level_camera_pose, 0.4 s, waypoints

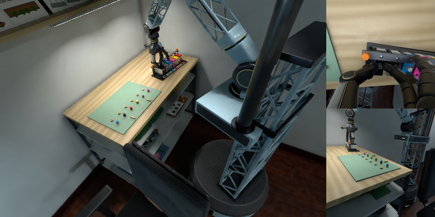R -98 677 1190, 6 100 5, 57 -7 82, 8, tips 0 -18 175, 30 94 176, 0 14 178, -30 95 176. Base. Camera 1606, -7 70 71, 100 9 0
R475669547506600505557493582008t500500500i500500500m500500500r500500500 B500500500

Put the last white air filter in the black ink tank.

R475669547506600505557493582012t500497500m500502500
